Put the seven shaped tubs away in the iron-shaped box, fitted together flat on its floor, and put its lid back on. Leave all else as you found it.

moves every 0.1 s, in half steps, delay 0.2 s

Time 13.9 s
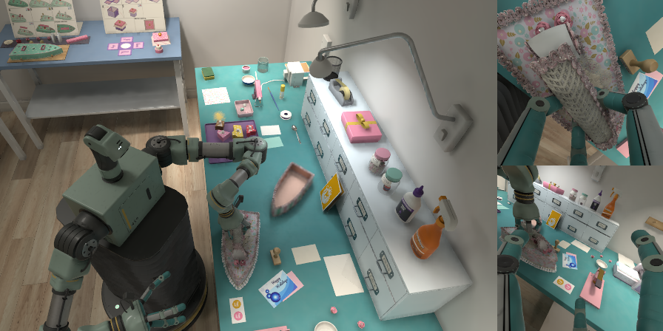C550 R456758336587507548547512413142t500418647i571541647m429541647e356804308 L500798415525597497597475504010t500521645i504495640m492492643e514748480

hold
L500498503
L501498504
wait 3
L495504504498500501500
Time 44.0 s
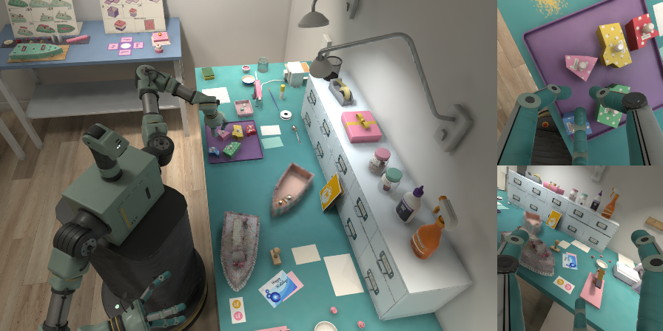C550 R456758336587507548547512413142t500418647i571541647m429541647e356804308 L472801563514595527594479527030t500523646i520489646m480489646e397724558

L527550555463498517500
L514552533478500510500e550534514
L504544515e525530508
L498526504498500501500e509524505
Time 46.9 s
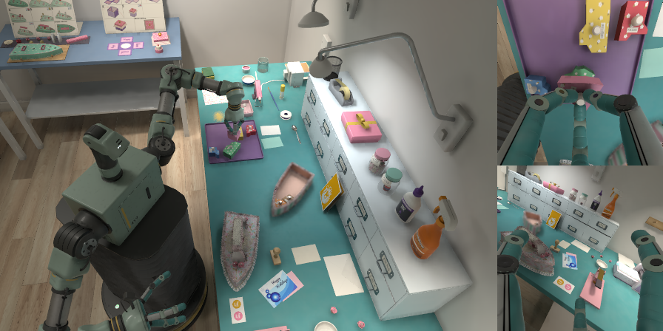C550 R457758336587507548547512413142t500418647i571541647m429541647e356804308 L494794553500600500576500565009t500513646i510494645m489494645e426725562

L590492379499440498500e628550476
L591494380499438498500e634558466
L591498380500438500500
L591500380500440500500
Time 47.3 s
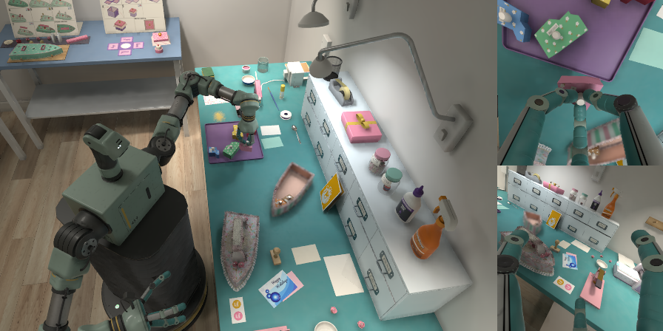C550 R456758336587507548547512413142t500418647i571541647m429541647e356804308 L510792532500600500548500588009t500513646i510494645m489494645e446732560

L590502379500442500500
L590506379500442497500
L590506379500442497500
L586508381502444499500
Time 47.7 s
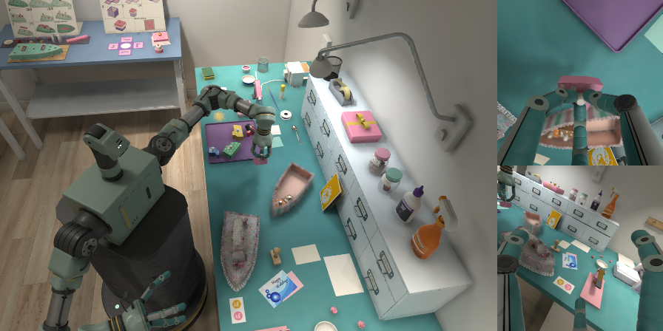C550 R456758336587507548547512413142t500418647i571541647m429541647e356804308 L527792512499600500514500599009t500513646i510494645m489494645e470744551

L580510392500454500500e596526402
L570514405500468500500e578508411
L553512429500482497500e556498432
L535510448
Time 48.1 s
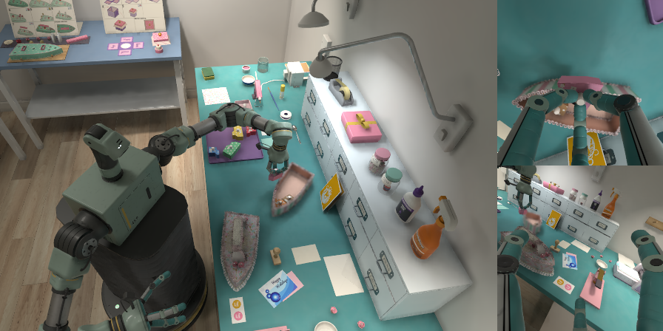C550 R456758336587507548547512413142t500418647i571541647m429541647e356804308 L542794492499600500481500598009t500513646i510494645m489494645e490753535

L519506472
hold
hold
hold
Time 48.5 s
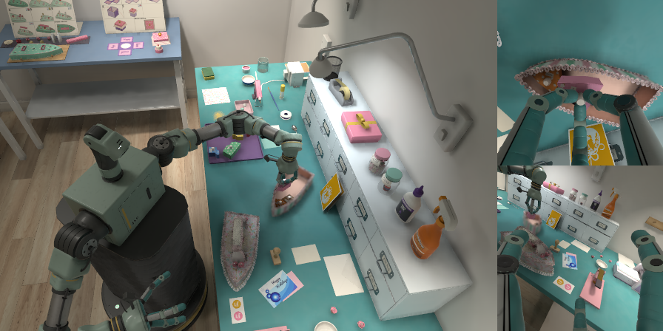C550 R456758336587507548547512413142t500418647i571541647m429541647e356804308 L550797481499600500473499596009t500513646i510494645m489494645e498753525

L505508496507500512500
L509516492513500523500e537482444
L510524490512502521500e536486445
L503526495507502512500e517498471
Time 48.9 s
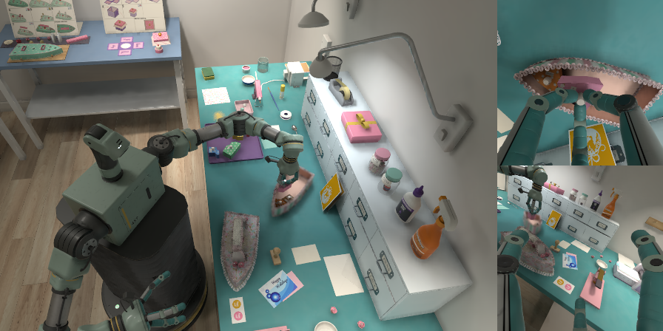C550 R456758336587507548547512413142t500418647i571541647m429541647e356804308 L551798481496600502473497596009t500513646i510494645m489494645e498753524

L494528502i484510490m516509490e503508495
L491530508e497518503
L489534506e495522504
L491536505e495522504
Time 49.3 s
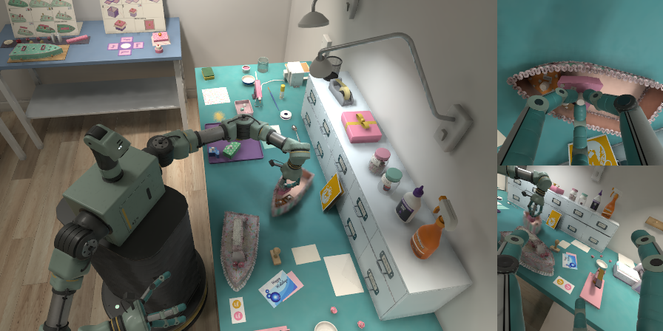C550 R456758336587507548547512413142t500418647i571541647m429541647e356804308 L552803480488599507475490596009t500513646i510494645m489493645e502752518

L486540496
L483538488
L486528486
L491518492
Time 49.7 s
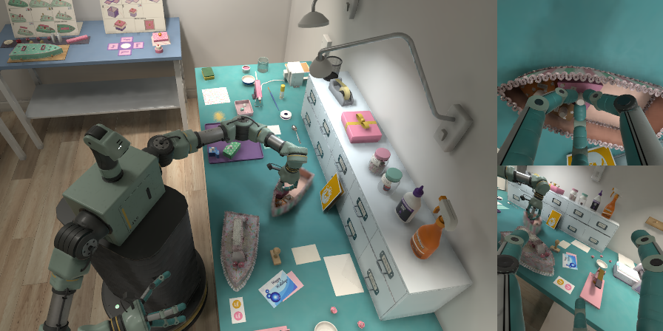C550 R456758336587507548547512413142t500418647i571541647m429541647e356804308 L550810480489599507475490596009t500513646i510494646m489493645e501755519

hold
hold
L498498501
hold
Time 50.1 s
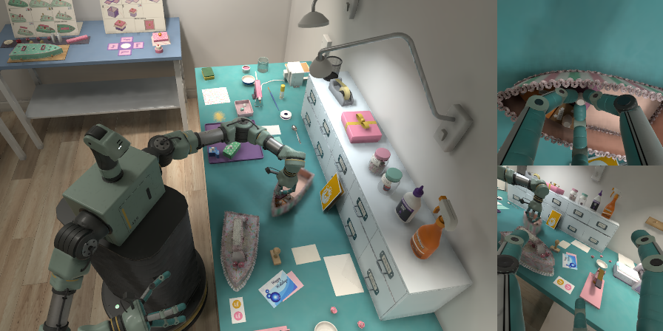C550 R456758336587507548547512413142t500418647i571541647m429541647e356804308 L549813479489599507475491596009t500513646i510494646m489493645e501758519

hold
Lt500493496i492506495m508505495
Lt500499500i499500500m501500500
Lt500502500i501499500m499499500
Lt500503500i502499500m498499500
Lt500504500i503498500m497498500
Lt500503500
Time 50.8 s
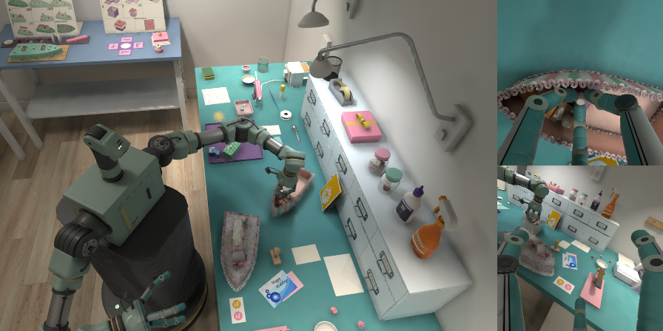C550 R456758336587507548547512413142t500418647i571541647m429541647e356804308 L549813479489599507475491596013t500515646i512493646m488492646e501758519

Li503498500m498499500
hold
L497488500i503499500m499500500
L497472500
L497448500496500495500
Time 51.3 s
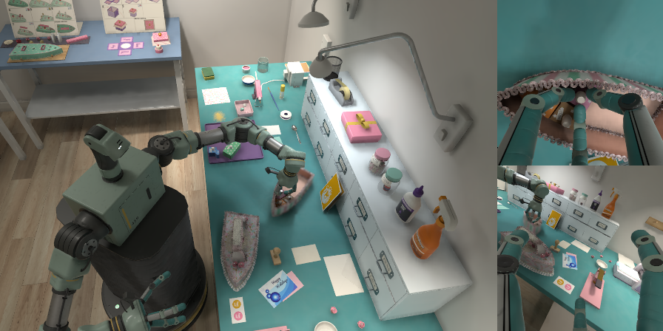C550 R456758336587507548547512413142t500418647i571541647m429541647e356804308 L549813479489599507475491596019t500518646i514491646m485491646e501758519

L497424503493500488500t500501500
L480414516491508479500m499499500
L453418541495526471500m498499501
L422438569502544468500t500501501
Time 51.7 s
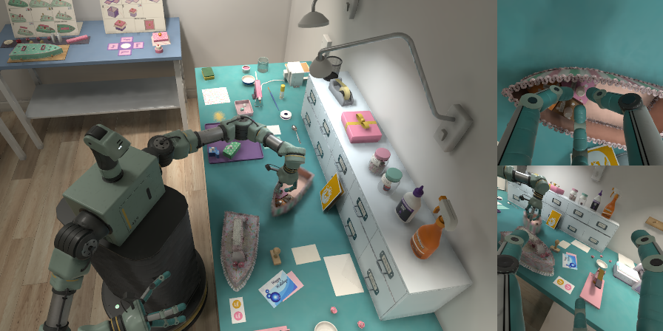C550 R456758336587507548547512413142t500418647i571541647m429541647e356804308 L549807479491599505474493596021t500518646i517490646m485491646e500755521

L401460588509556467500
L389478598516562472500t500501500
L386488600521566478500i501499501
L387494602524566485500
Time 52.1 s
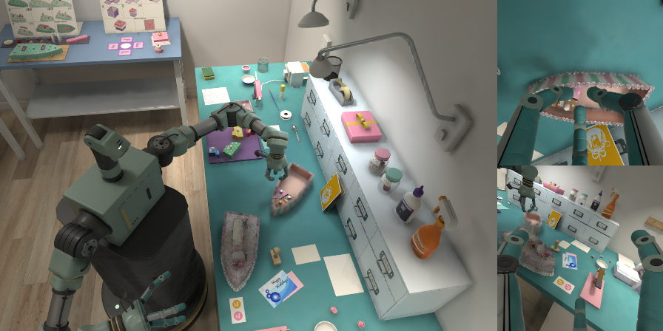C550 R456758336587507549548512413142t500418647i571541647m429541647e356804308 L539795488511599505494496600023t500520647i517490646m483490647e487749538

L387498602525564493500
L387500602524564501500
L387502602522562508500
L390504602520562515500
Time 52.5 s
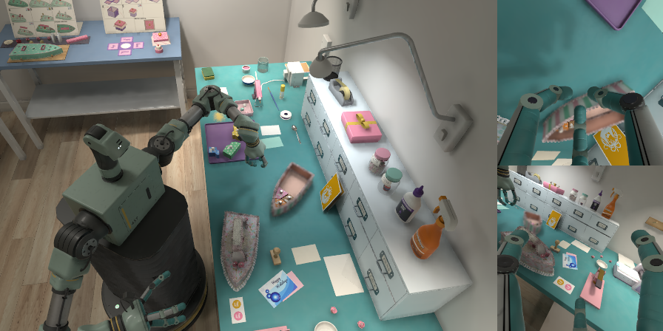C550 R456758336587507548548512413142t500418647i571541647m429541647e356804308 L520794506525596511531482593024t500520646i518490647m483490647e463742555

L391508601518562522500e357446521
L401508593517558525500e372450511
L412508582513550523500e395458500
L429506565511540520500e418462497
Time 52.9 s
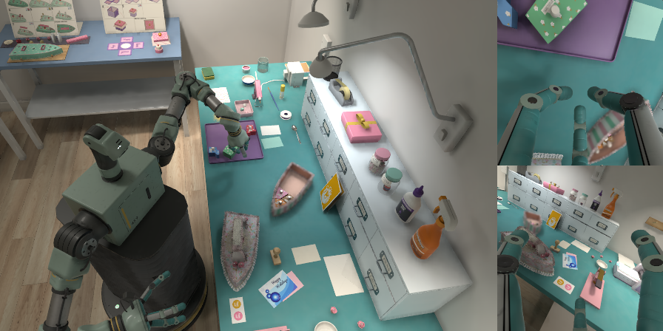C550 R456758336587507548548512413142t500418647i571541647m429541647e356804308 L501795524523596514564475572025t500520646i518490647m483490647e436731562

L448504547507530515500e447474494
L467502529505518509500
hold
L494498505
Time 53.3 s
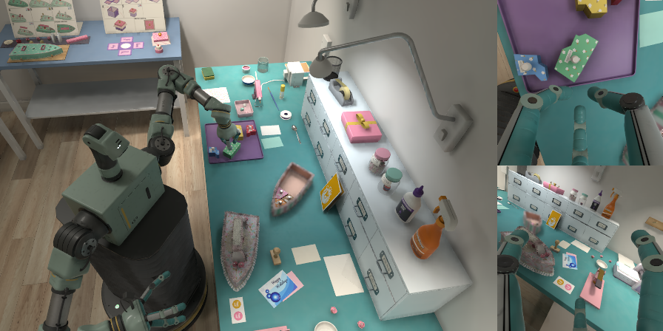C550 R456758336587507548547512413142t500418647i571541647m429541647e356804308 L487797536515598515583479551025t500520646i518490647m483490647e420725562

L497498503500502500500
hold
L497496500500500500500
L499502506497500503500t500504500i503498500m496498500
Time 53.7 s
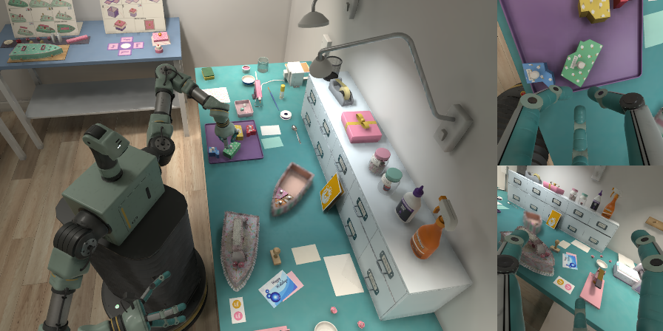C550 R456758336587507548547512413142t500418647i571541647m429541647e356804308 L485797537514598516586481548025t500520646i518490647m483490647e418724562

L504510515494500505500
L509526534486500511500
L516540551479500519500
L517554556478500520500
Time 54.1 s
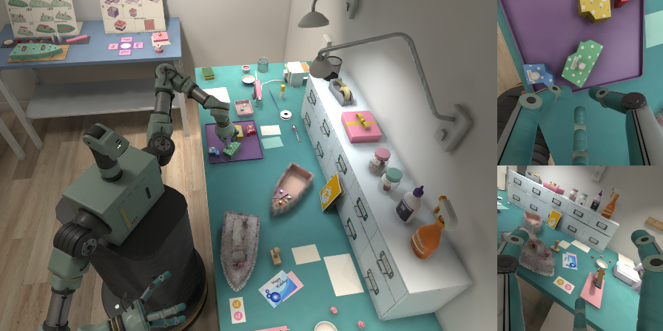C550 R456758336587507548547512413142t500418647i571541647m429541647e356804308 L486798538512598514586482547029t500523646i519488647m481489647e418724562

L514562546483500517500
L507558528489500509500
L501548514
L498532504
